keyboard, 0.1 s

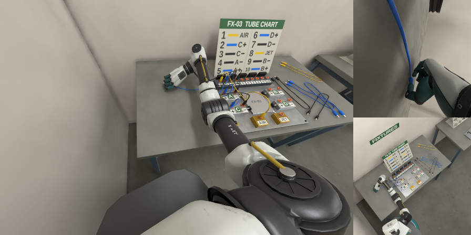R -28 480 546, -73 61 30, -38 0 -92, 11, tips 18 28 106, 18 65 107, 6 43 74, -10 41 66, -22 40 59. Base. Head -27 48. Camera 486, 6 84 55, 100 -7 0

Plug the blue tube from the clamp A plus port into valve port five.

> f1 x7
